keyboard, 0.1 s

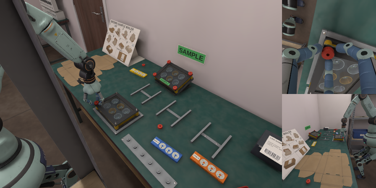R -279 623 669, 0 100 1, 86 -1 50, 32, tips 0 -24 146, 21 12 147, -21 12 147. Base. Camera 694, -2 65 76, 100 4 0

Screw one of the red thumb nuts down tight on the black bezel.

> q12
